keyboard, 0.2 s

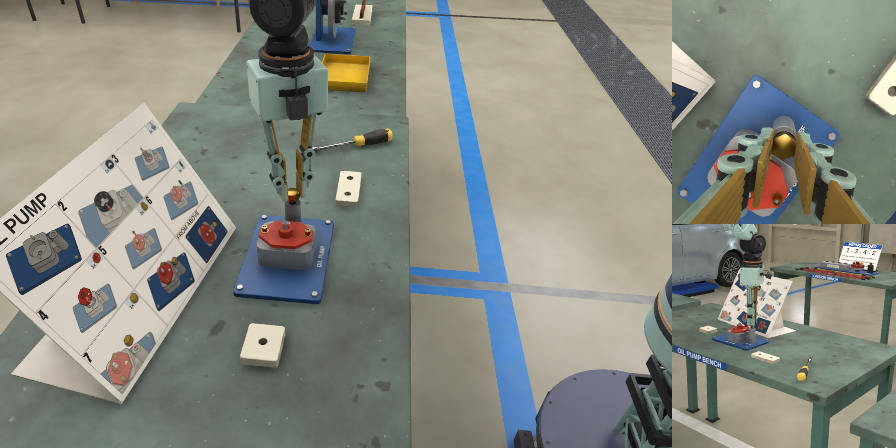R -74 569 818, 0 100 0, 93 0 36, 24. Camera 691, 1 63 78, 100 -2 0

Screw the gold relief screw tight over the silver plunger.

> f4 x24
